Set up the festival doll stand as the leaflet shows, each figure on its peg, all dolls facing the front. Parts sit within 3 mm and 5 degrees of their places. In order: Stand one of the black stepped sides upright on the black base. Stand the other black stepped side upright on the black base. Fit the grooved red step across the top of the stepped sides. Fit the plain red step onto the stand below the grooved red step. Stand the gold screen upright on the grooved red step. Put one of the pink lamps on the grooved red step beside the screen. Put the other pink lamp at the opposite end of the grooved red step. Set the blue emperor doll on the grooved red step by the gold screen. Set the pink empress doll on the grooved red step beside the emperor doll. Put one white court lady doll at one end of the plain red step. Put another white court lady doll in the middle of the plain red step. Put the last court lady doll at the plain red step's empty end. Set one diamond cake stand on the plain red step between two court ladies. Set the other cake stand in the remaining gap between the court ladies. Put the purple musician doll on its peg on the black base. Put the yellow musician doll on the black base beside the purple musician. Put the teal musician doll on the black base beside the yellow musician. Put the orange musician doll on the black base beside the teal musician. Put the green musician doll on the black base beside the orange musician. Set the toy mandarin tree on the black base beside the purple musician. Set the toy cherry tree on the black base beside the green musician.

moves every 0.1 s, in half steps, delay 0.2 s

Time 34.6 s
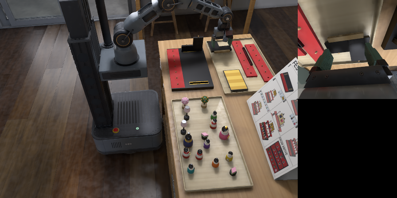C546 R595731579502600501400502491088e515654575

R500508500
R500508500
R500510500
R500512500
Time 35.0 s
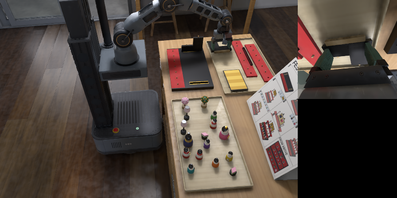C546 R595734579502600501400502491088e515654575

R503512497500502500500
R507512496501506498500
R517512493501510498500
R523512492501512498500
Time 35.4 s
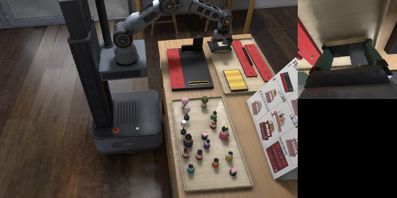C546 R595734579501600501400501492089e516655575

R519512493501510498500
R511512495501506496500
R510508497501504496500
R506502500501502496480
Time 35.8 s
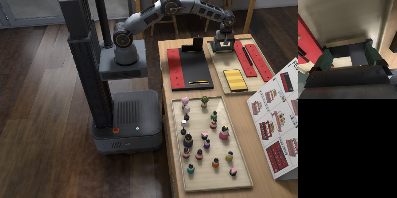C546 R598734577500600500400500499089e518659574

R498490507501500496500
R490480517501498498500
R479474530501498498500
R472478541500498500500
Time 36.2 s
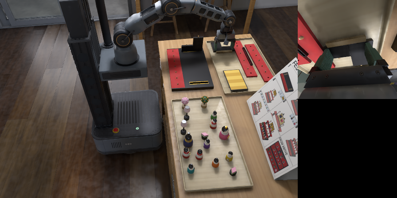C546 R598734578501600500400501501088e517658575

R468480544500496500500
R469484539
R479488529
R490494515
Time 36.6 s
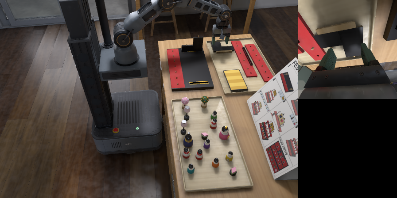C546 R592728587503600501400503499069e511649579

R496500507
hold
hold
hold
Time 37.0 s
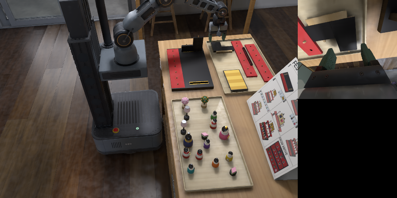C546 R590727590502600501400502499069e510648580

hold
R500504500
R501510502501500502500
R501520504499500504500
R501530504499500504500
R501536502
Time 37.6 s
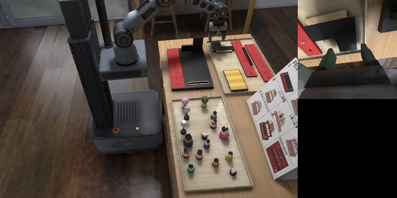C546 R590729590501600501400501499069e511650580

R500532500
R500522500
R500512500
hold
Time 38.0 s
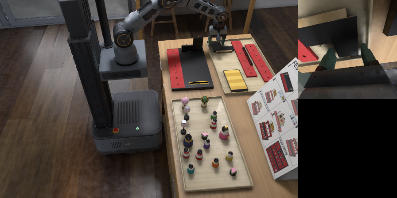C546 R590735591500600501400500499069e513652580

R500502500500500500478
hold
hold
hold
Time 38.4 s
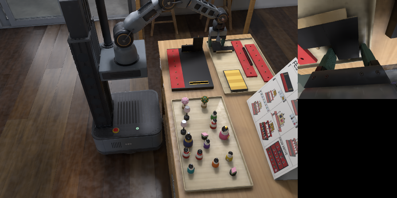C546 R590737591500600501400500499069e513653580

hold
hold
R500498500
R499490498
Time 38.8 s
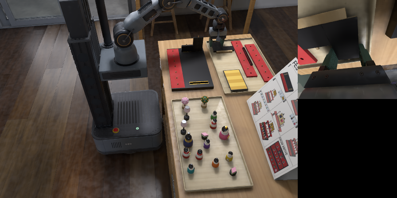C546 R590737591500600501400500499057e513653580

R498482494498496501500
R493474483493486504500
R488468472486476508500
R483466453478460512500
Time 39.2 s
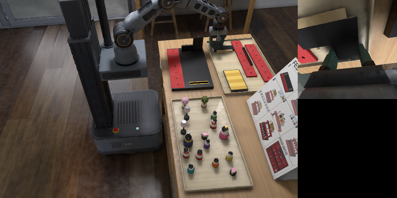C546 R590735590500600500400500497057e513652580

R477466438472446518500
R474464428468438527500
R471460423467434532500
R472462420468434536500
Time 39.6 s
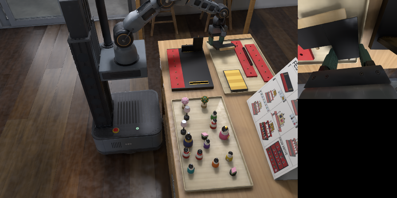C546 R586728581493598484405488470057e511650579

R470460421470436541500
R473460422471438545500
R473458422474438549500
R473460422475440552500
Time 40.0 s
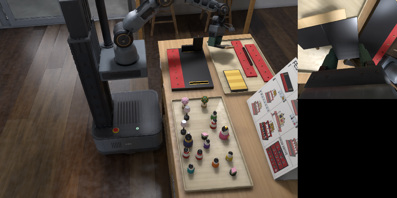C546 R579718561482586452444451434057e509647577

R473460422473444555500
R473462424474446559500
R475464424475448561500
R475468424475452563500
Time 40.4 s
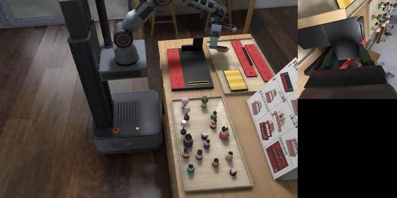C546 R574711546478569431493428431057e507644576

R475474424476456566500
R476484426477458568500
R476492426477460568500
R476500428475464569500
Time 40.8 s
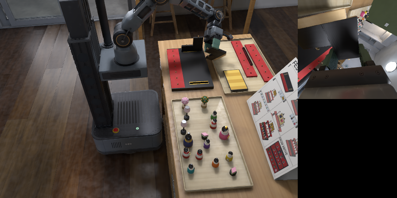C546 R568703527481541411557431456057e504641571

R476508428475468569500
R479514431476470566500
R481518439477474562500
R483522453480482549500
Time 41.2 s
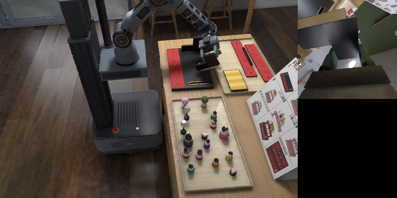C546 R563703513489518402590461483057e503641567

R489524468487488535500
R493522481493494519500
R496518493496498507500
R499510498
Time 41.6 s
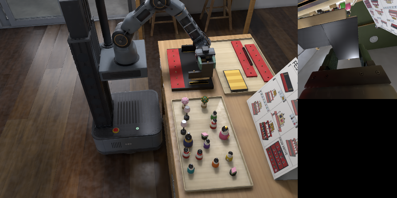C546 R560708501501501400600498501057e506644561

hold
hold
hold
hold
hold
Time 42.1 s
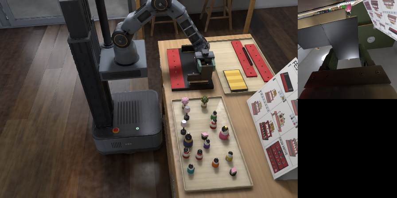C546 R559710501501500400600500501057e506645561

hold
R500500500
R502502499
R502506499501498502500
R502506499
R502506499
R502508499
R500508500
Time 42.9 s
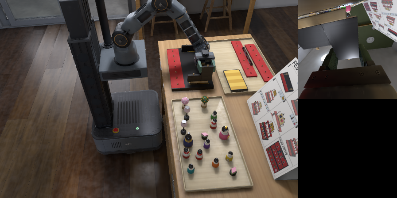C546 R560712501502500400600501502057e507646561

R500506500
R500508500
R500510500
R500508500
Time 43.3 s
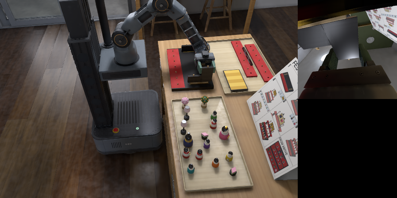C546 R560713501502500400600501502057e508647561

R500508500
R500508500
R500508500
hold
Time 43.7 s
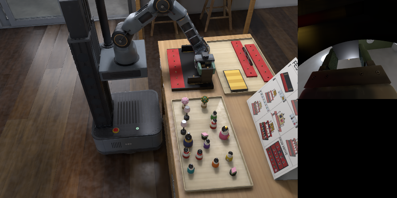C546 R560715501502500400600501502057e509648561

hold
R502500499500500500500
hold
hold
hold
R500500500
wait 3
R500500500500500500516
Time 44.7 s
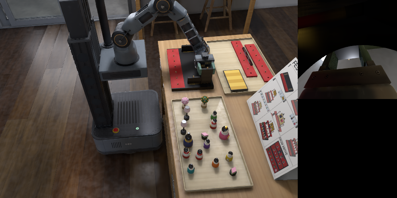C546 R560715501502499400600500502057e509648561

hold
hold
hold
hold
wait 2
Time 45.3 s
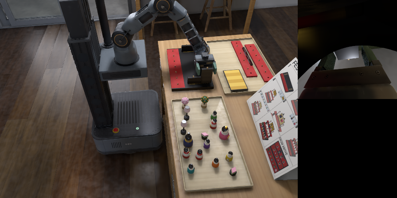C546 R560715501502499400600500502073e509648561

R500496500
R502490499
R502480499502500501500
R500472500
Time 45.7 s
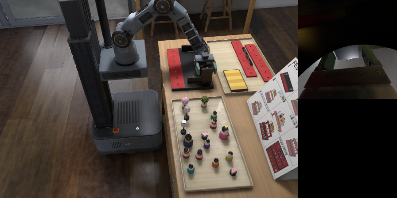C546 R560715501502499400600500502073e509648561

R498466501
R500466500
R505468503503502497500
R510474508509506495500
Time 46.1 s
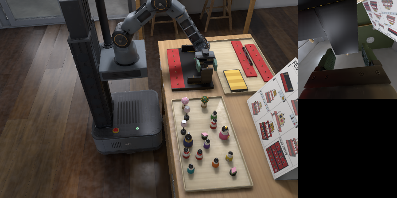C546 R560708501502500400600501502073e505643562

R521484517518512489500
R535498530530520481515
R548510541543524474500
R555520549551528468500
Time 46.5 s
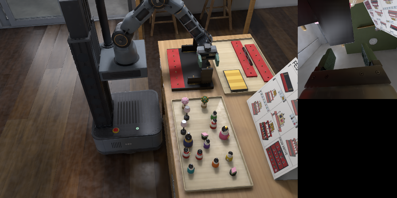C546 R562704503497508400600496497073e503642563

R560524554556530462500
R565526557557528458500
R566526559556528454500
R568528558555530450500
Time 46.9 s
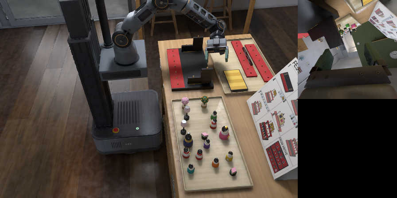C546 R574707514484546413594479472088e508645566

R569528558552530449500
R569526558552528449500
R570524560553528444500
R571522557553530442500
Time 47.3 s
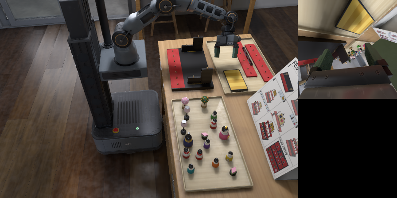C546 R591714528495584447570465438088e513652565

R571518557551532443500
R573518557551534443500
R571518555549534443500
R568516552546532446500
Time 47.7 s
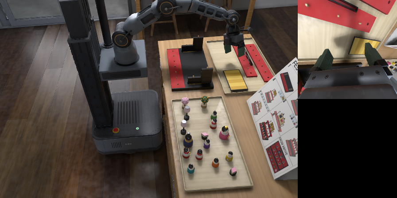C546 R605718540522595477542469415088e513652563

R557514543539528454500
R544516532532524464500
R528514519521516478500
R513514511510508489500
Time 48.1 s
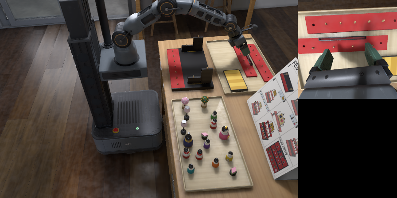C546 R621721552555584499512491401088e513653563

R505508505503504495500
hold
R498502499
R498502499
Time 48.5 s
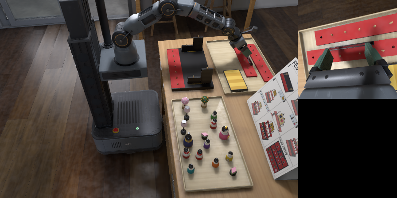C546 R625723555564577502503500400088e515654564

hold
hold
R499504498
R499510498
R498520499502500499500
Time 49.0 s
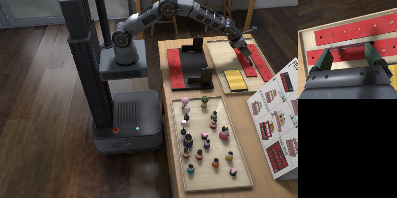C546 R625723555564577501503500400088e515654564

R498528499
R498532499
R500530500
R500520500
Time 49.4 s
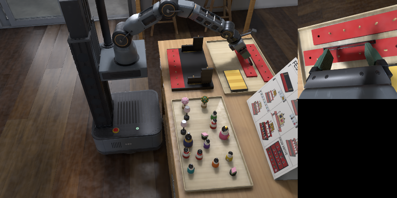C546 R624728554564577502503500400088e516656563

R500510500
hold
R500502500500498500479
hold
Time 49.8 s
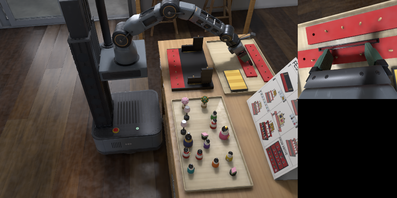C546 R624732554564577502503500400088e517657563

R500502500500500500500
hold
hold
hold
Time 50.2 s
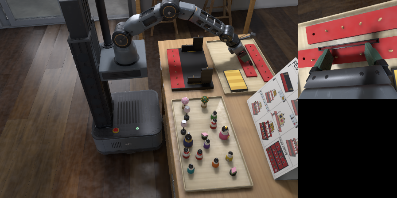C546 R624732554564577502503500400088e516657563

hold
hold
R500500500
R498488501
R496472499
